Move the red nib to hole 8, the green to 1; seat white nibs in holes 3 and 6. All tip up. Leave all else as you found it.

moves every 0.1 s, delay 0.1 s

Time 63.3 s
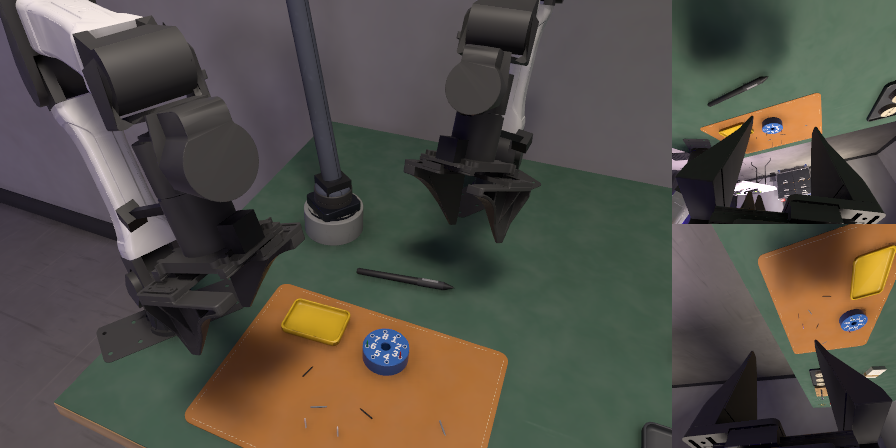C538 R468603339530592473550509586075 L543613386483590460560477423075

hold
R505500498499501499500
R512500496498502497500 L502499501
R524501495498502496500 L504498502
R536502495498503494500 L506497504
R548504498498502493500 L509495506
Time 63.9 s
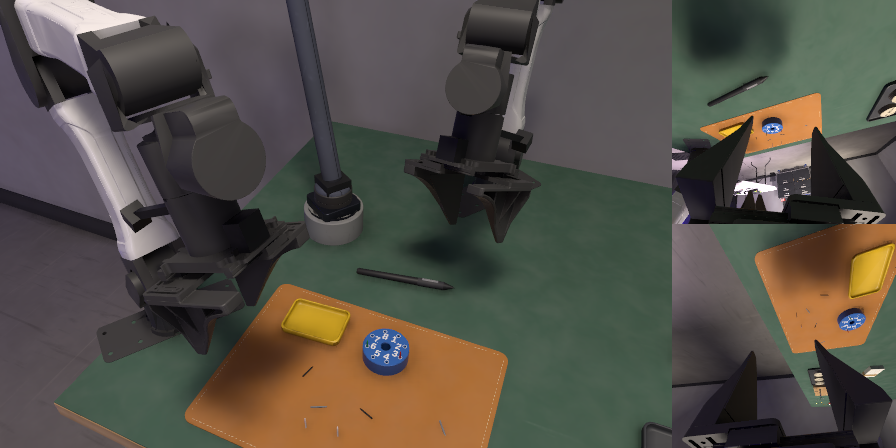C538 R470603339531591474549509587075 L543612386483590459560477424075

R558505502498502491500 L511495508
R565507506498501490500 L513495510
R569508509499500489500 L514495511
R571511510499500489500 L513495511
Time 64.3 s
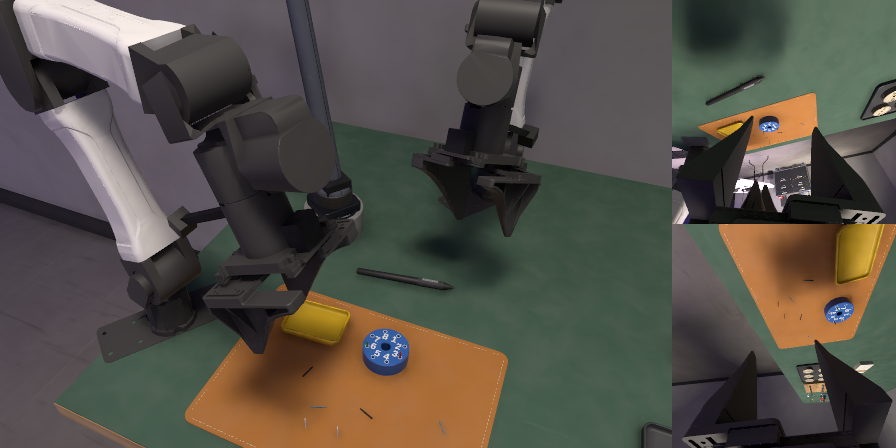C538 R484606342535590476546506589075 L546610387483589458562476425075

R572514511499499489500 L512495511
R567518512499499489500 L509496510
R560522512500499489500 L507497508
R550525512500499490500
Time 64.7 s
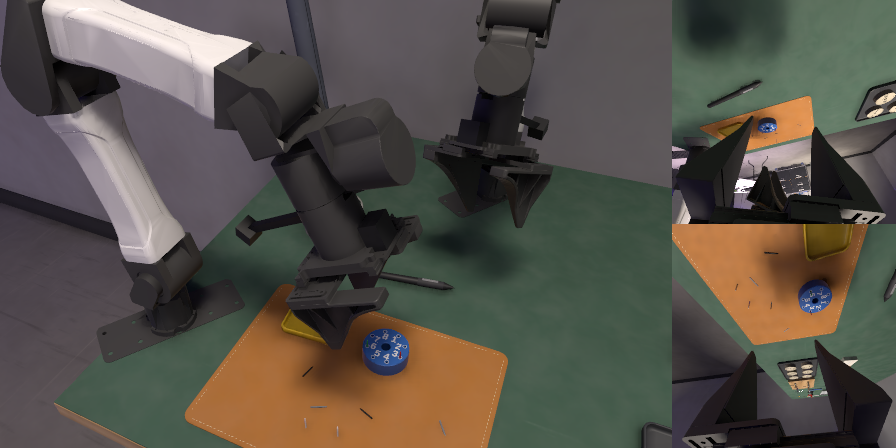C538 R503611348542589479541502591075 L550609389483589458562476425075

R540527511501499492500
R531524509501499494500
R523518506501499495500
R515511503501499497500
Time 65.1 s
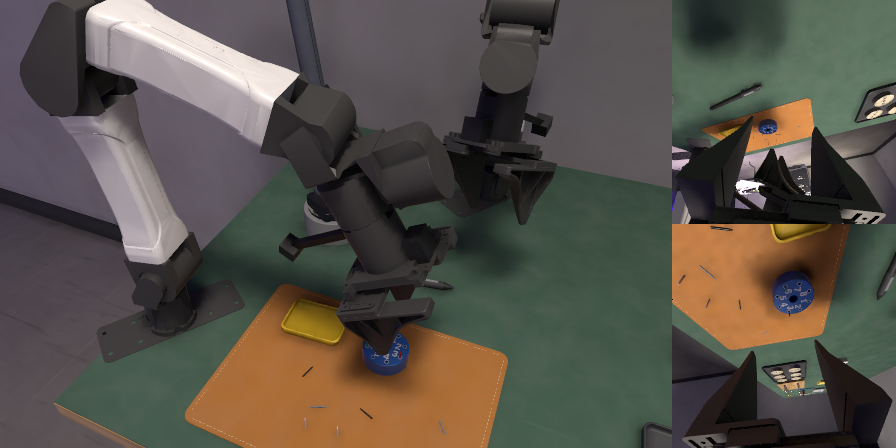C538 R514620352546587482539498592075 L551608390483590459561477424075

R509506501
hold
hold
hold
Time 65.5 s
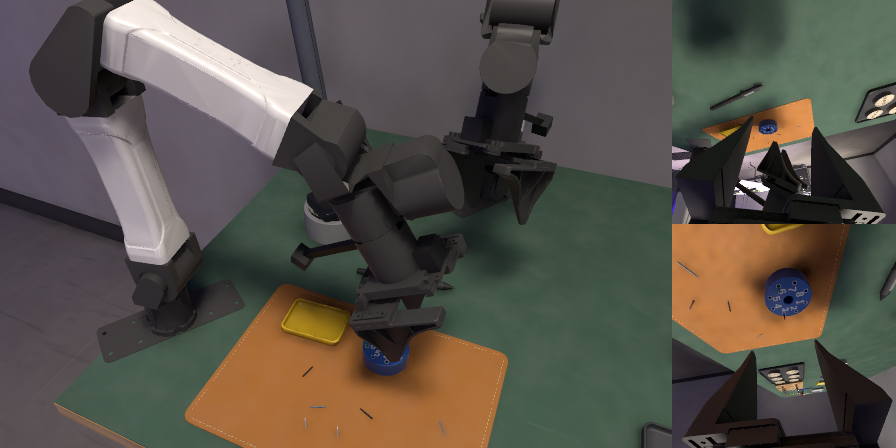C538 R516622352547586482538498592075 L551608390483590459561477424075

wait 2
R503503502500498499460
R504505502499497499460
R504510502499495499460
R505513503498494499465
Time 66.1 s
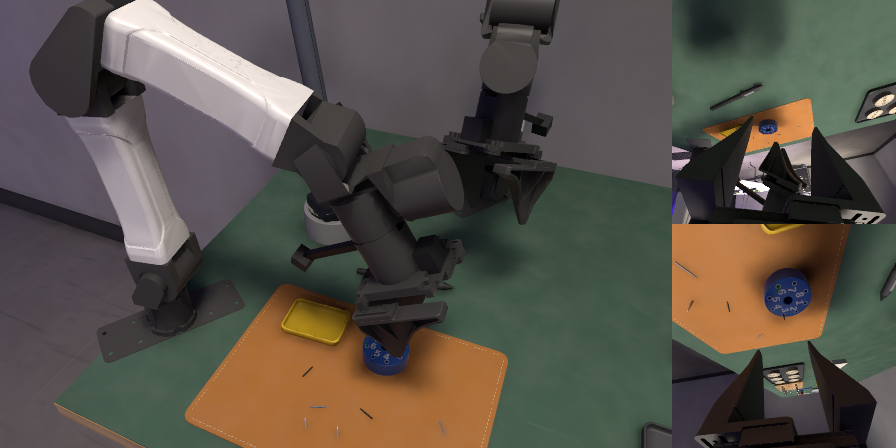C538 R516623353548586483538498592047 L551608390483590459561477424075

R504516504498493499500
R503516505498493499500
R502514504499494500500
R502511503499495500500
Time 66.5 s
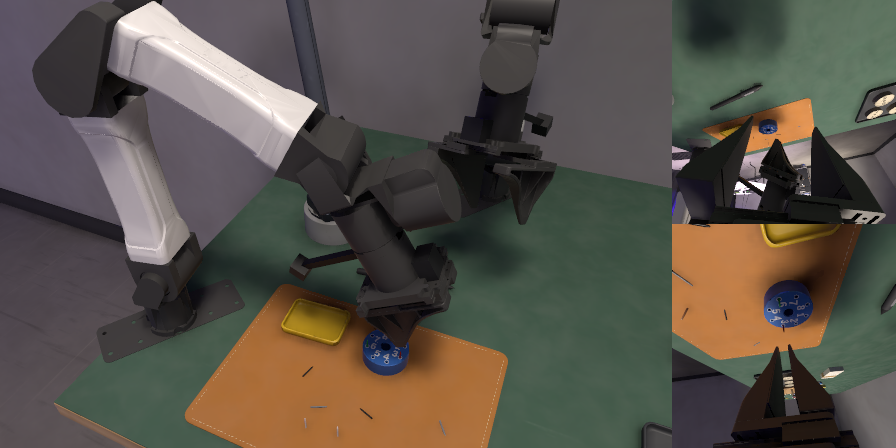C538 R516628354547587484534499594012 L551608390483590459561477424075

R503507502
R502504502500497499500
hold
hold
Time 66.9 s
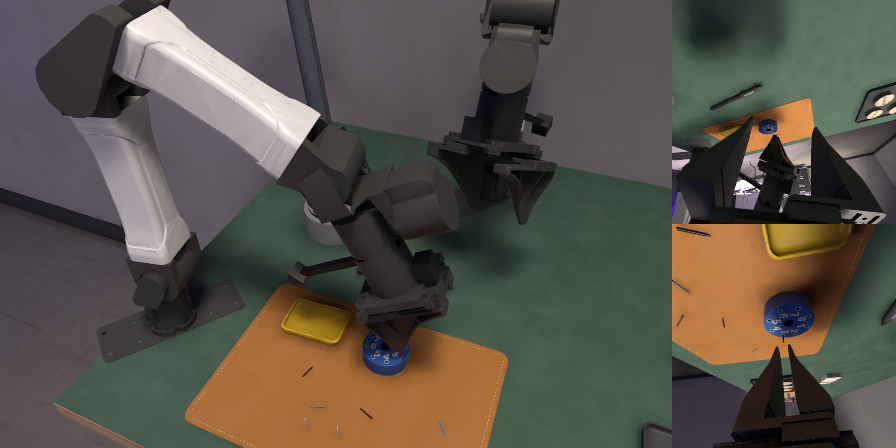C538 R515631355547587485531500595012 L551608390483590459561477424075

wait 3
R505502499
R507504498499499498500
R507508498
R506509498
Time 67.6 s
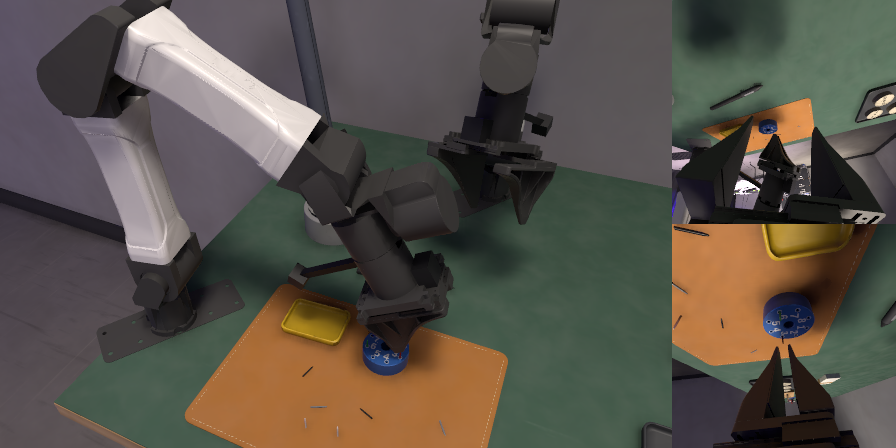C538 R516631355547587485530500595012 L551608390483590459561477424075

R504508498
R503506498500499499500
hold
R503502499
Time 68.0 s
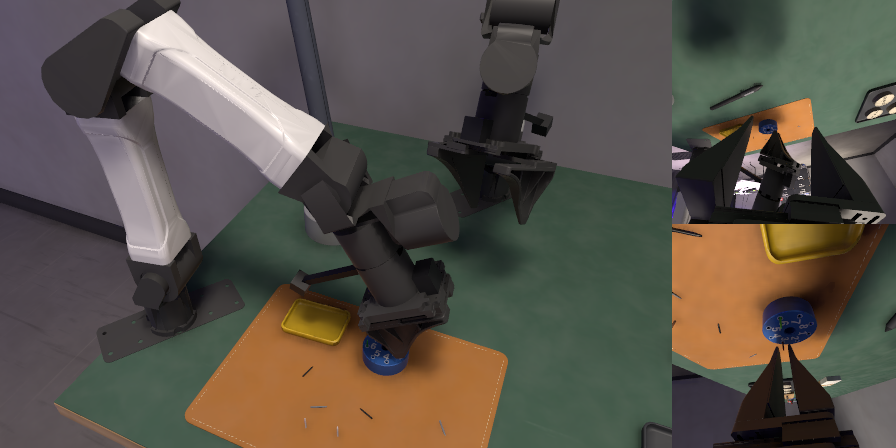C538 R516634355547587485530500595012 L551608390483590459561477424075

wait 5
R502500502501500499500
R502500502502502499500
hold
R502500502
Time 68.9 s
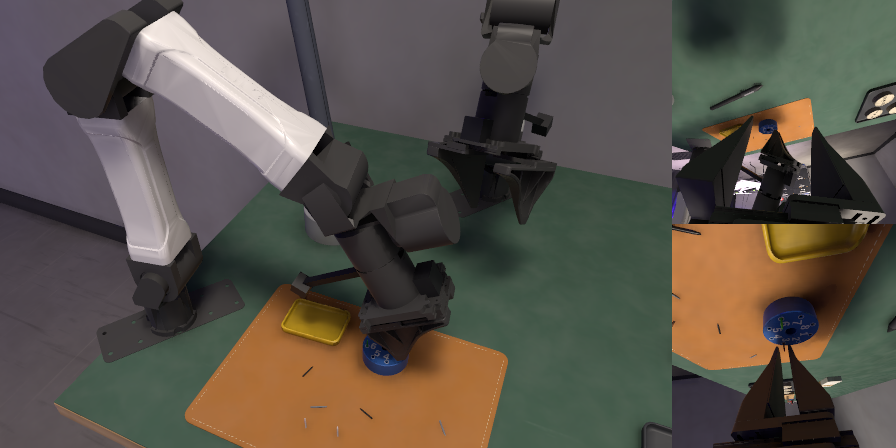C538 R516634354547587485530500595012 L551608390483590459561477424075

hold
hold
hold
R502500501501501499497
hold
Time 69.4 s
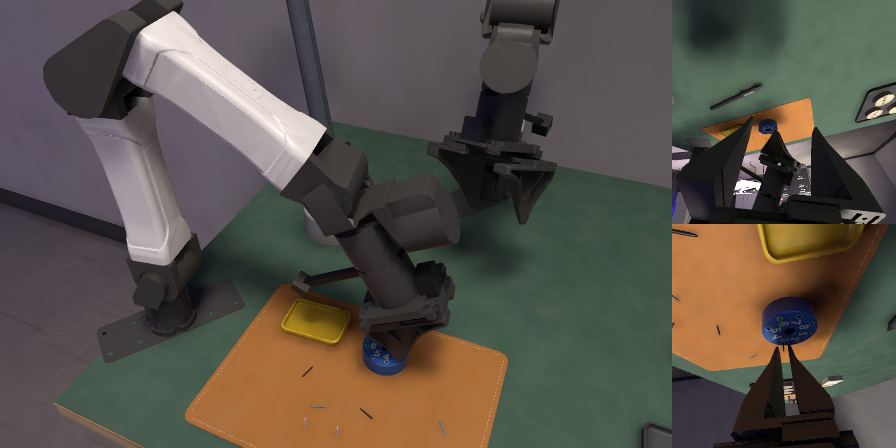C538 R516634354547587485531500595012 L551608390483590459561477424075

R502500501501501499497
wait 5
R498497502501500501500
R496492503501500502500
R495486505501497502500
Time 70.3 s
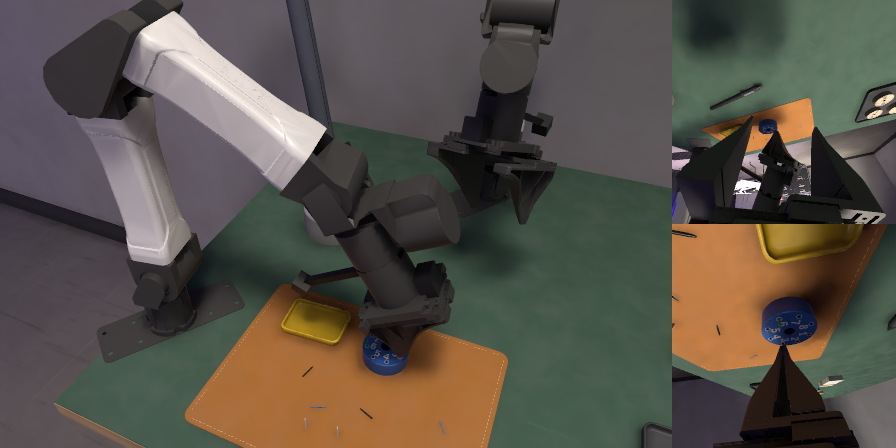C538 R516634354547587485532499595001 L551608390483590459561477424075

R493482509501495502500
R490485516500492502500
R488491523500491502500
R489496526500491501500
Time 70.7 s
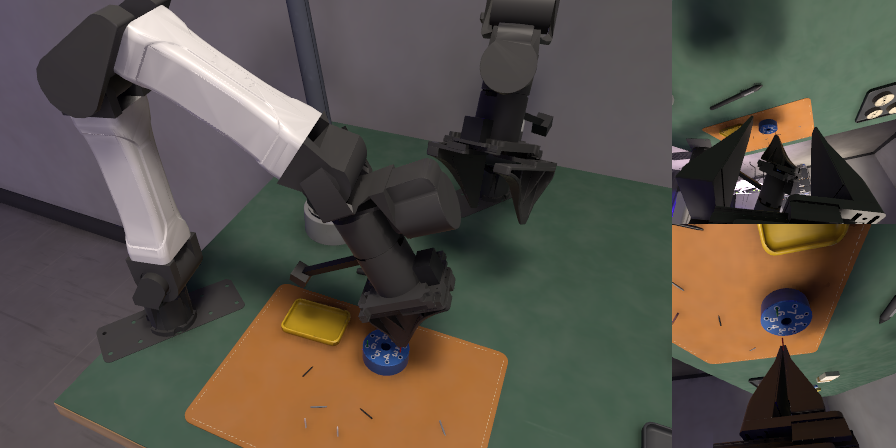C538 R516629356548587486530500596001 L551608390483590459561477424075

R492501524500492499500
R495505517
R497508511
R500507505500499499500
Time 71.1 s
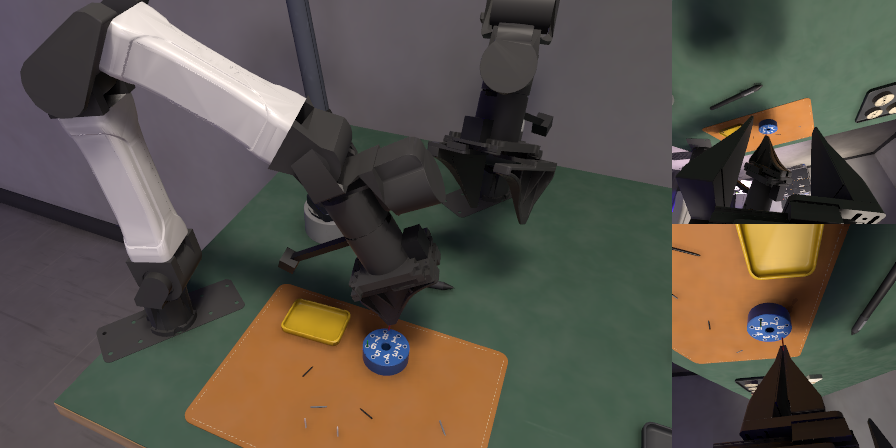C538 R513629363548587490521500598001 L551608390483590459561477424075

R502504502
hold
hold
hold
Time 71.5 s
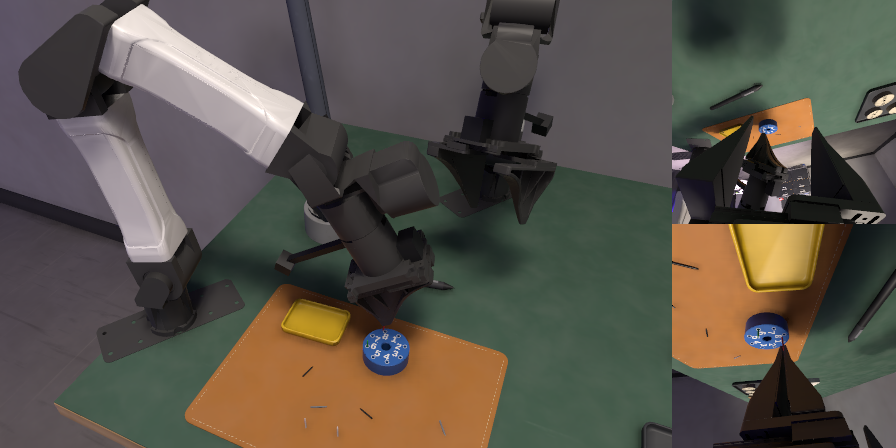C538 R512631364548587490520500598001 L551608390483590459561477424075

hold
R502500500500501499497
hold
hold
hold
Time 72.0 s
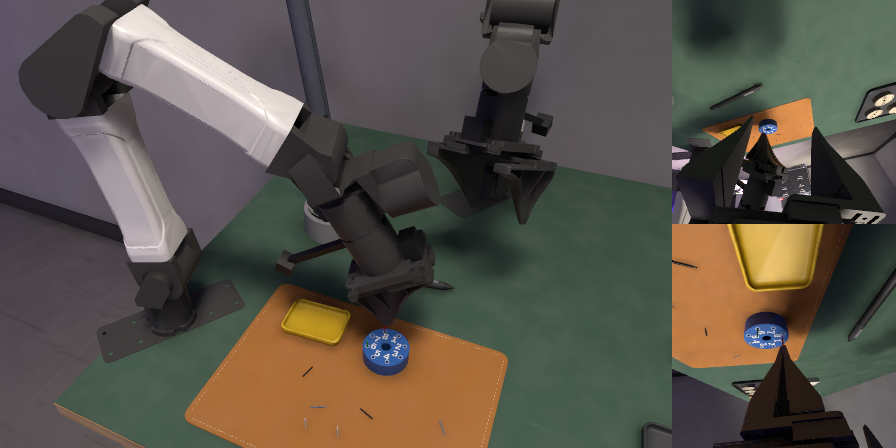C538 R512631364548587490520500598000 L551608390483590459561477424075

hold
R502501501501503498500
R503502502502504498500
R503504503 L500500502
R503505502
R502505501501502499500
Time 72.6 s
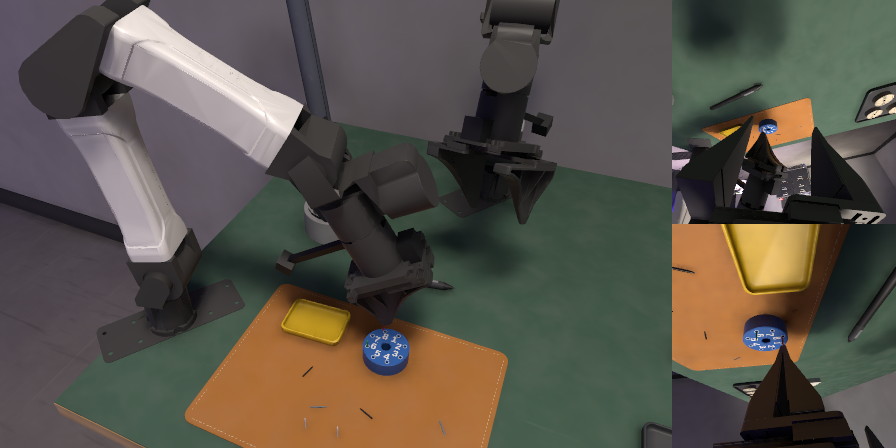C538 R512631365548587491521499598000 L551608390483590459561477424075

R502504500
R502503500
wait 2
R501500499499499500500
R500499499499497501500
